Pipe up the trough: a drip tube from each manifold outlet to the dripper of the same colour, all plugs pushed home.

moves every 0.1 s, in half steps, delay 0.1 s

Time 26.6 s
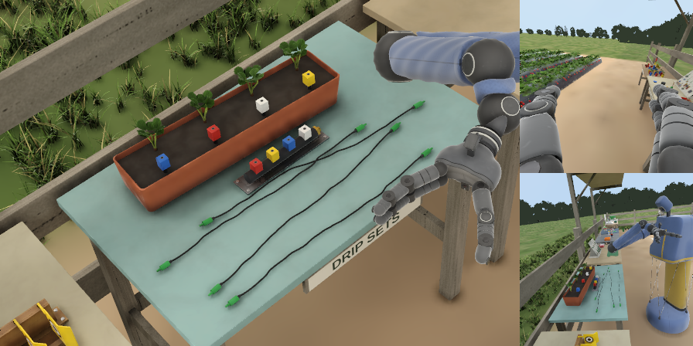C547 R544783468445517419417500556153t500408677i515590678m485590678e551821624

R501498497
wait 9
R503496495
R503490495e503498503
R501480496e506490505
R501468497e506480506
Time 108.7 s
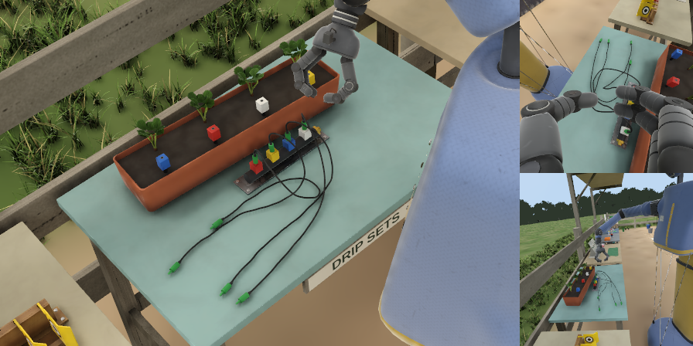C547 R501845618466575443413498549025t500476658i515523660m485523660e634734645

R453486410543434482500e324466528
R454490408544434488500e325462516
R453490406544432494500e325458510
R452494402542428501500e327462496
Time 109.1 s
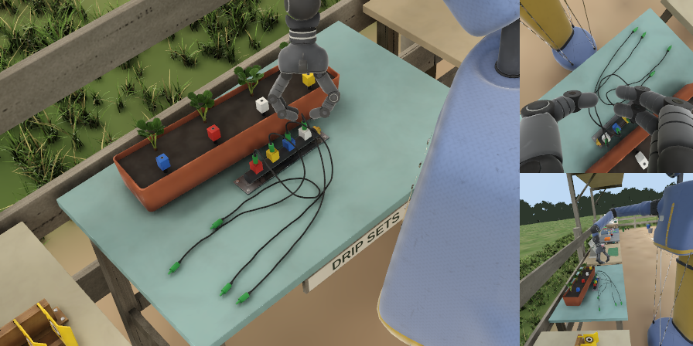C547 R493843601497592461400498504025t500476658i515523660m485523660e601727651

R451494400542426506500e329468485
R452496396539426511500e340472477
R453498393534424514500e349480468
R452494394526420515500e363482464
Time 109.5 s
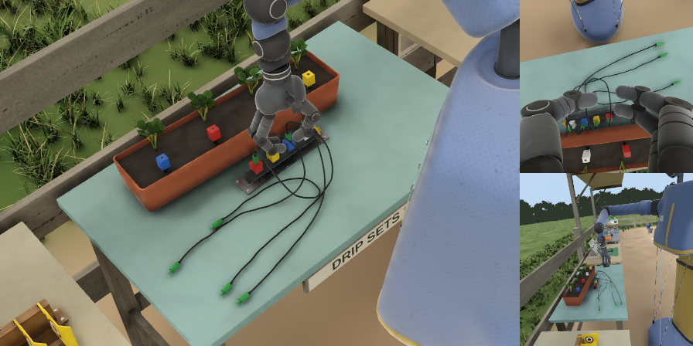C547 R483843581505599489412499452025t500476658i515523660m485523660e566720648

R450498388517416514500e372492459
R447500387509416510500e378498453
R447510387504416505500e385508448
R447522387501416502500e388518443
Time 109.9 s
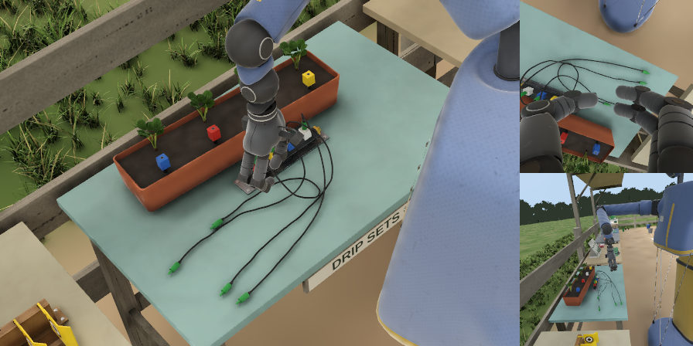C547 R472844559499600501455500411025t500476658i515523660m485523660e536717639

R448540389500418500500e390530438
R454564401500420500500
R461590418500422500500e420562446
R470608440498428501500e442568456
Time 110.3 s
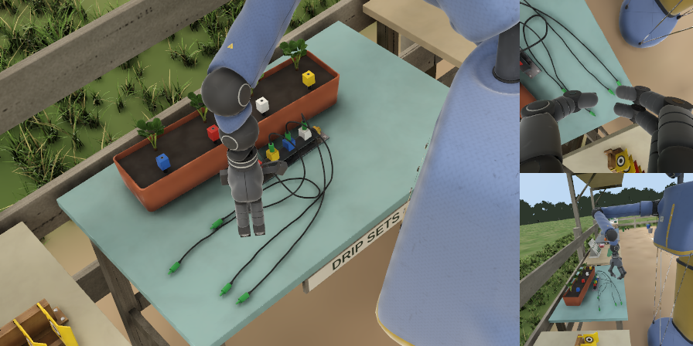C547 R462855538499600500514501401025t500476658i515523660m485523660e512723625

R480620458499434503500e458578461
R489628472499438503500e471582467
R494624481501446502500
R496614487501458502500e496588482
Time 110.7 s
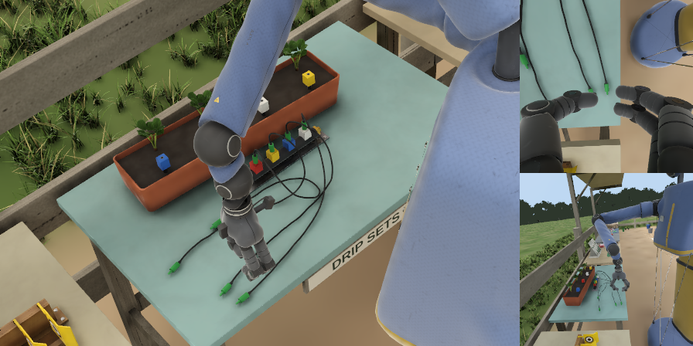C547 R457880529500600499558500419025t500476658i515523660m485523660e500738615

R498594492499474503500e510584491
R499572498499486503500
R501546502
R502524499
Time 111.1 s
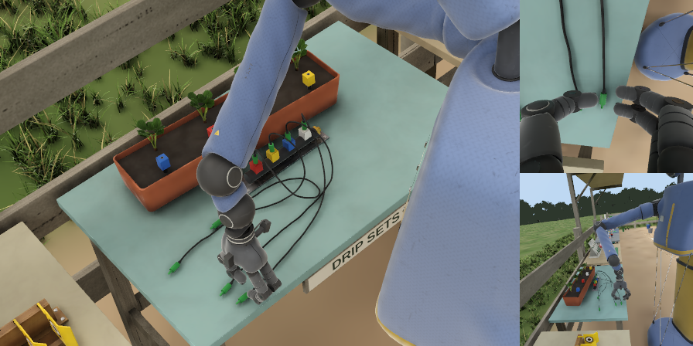C547 R457899528499600499572499430025t500476658i515523660m485523660e499753611

hold
hold
hold
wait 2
R502498499
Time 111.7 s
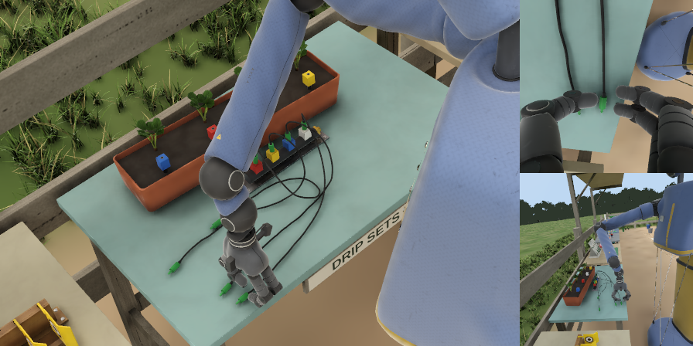C547 R457901528499600498572500430025t500476658i515523660m485523660e499756611

hold
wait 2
R499500498
R499504498
R499506498
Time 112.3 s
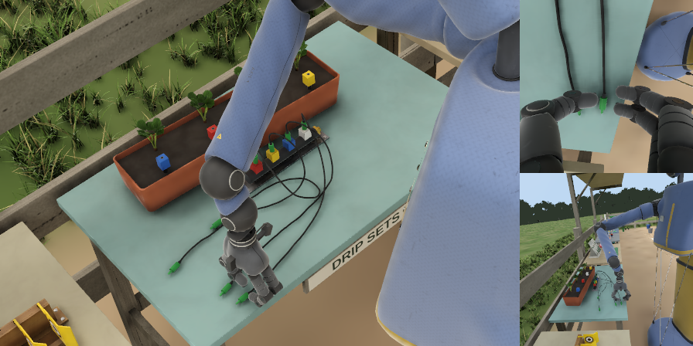C547 R457901528499600498572500430025t500476658i515523660m485523660e500756611

R497506497502500499500
R497506497
R497508497
R497508499
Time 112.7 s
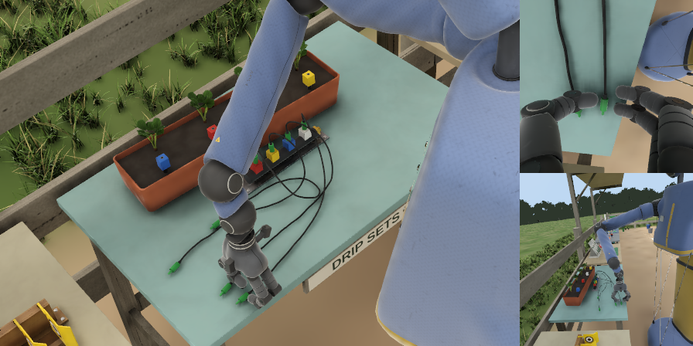C547 R456903528499600499572500430025t500476658i515523660m485523660e499757610

R497506499
R497506497
R496508495
R498508494
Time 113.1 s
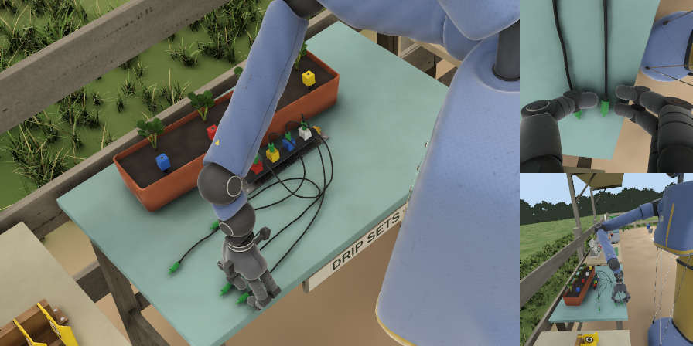C547 R456905528499600499571500430025t500476658i515523660m485523660e499758609

R498506494
R499508496
R501498497i500500501
Rt500500501m500500501
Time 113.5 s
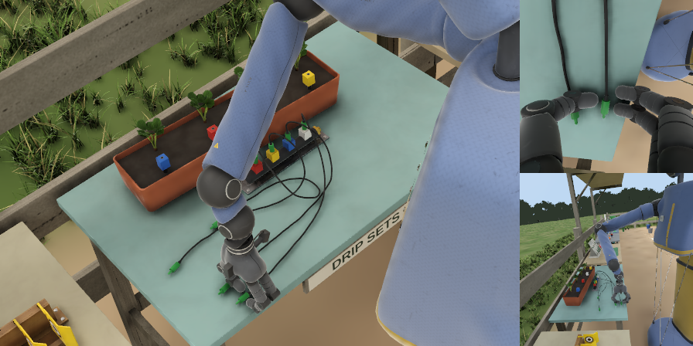C547 R455906528499600499572500430024t500476658i515522659m485523659e498759608

hold
hold
hold
hold
